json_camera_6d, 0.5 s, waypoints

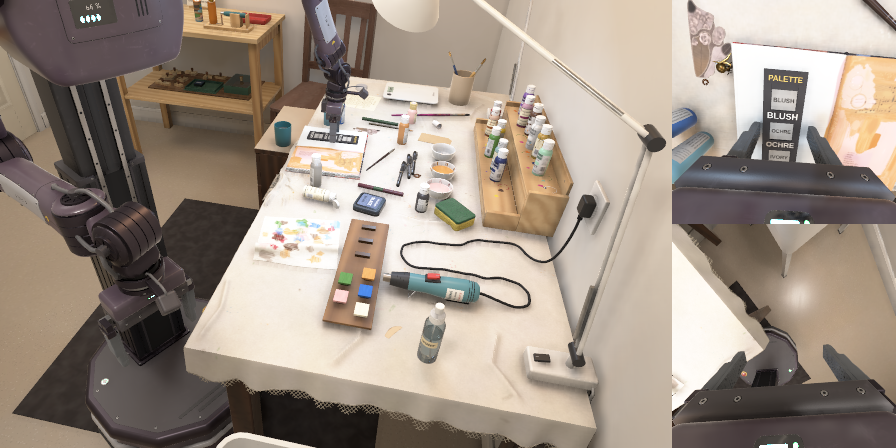R -284 176 737, -5 79 62, -66 44 -61, 110. L -5 -301 1536, -5 79 62, -15 61 -78, 66. Base. Camera 1491, 5 -79 -61
{"right": {"position": [-0.284, 0.176, 0.737], "rotation": [0.754, 0.433, -0.494, -0.656, 0.442, -0.612], "gripper": 0.110}, "left": {"position": [-0.005, -0.301, 1.536], "rotation": [0.988, 0.126, -0.087, -0.146, 0.606, -0.782], "gripper": 0.066}, "base": [0.000, 0.000, 0.000]}

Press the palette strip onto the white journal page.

{"right": {"position": [-0.284, 0.176, 0.737], "rotation": [0.754, 0.433, -0.495, -0.656, 0.443, -0.611], "gripper": 0.110}, "left": {"position": [0.008, -0.277, 1.508], "rotation": [0.988, 0.125, -0.086, -0.145, 0.605, -0.783], "gripper": 0.066}, "base": [0.000, 0.000, 0.000]}
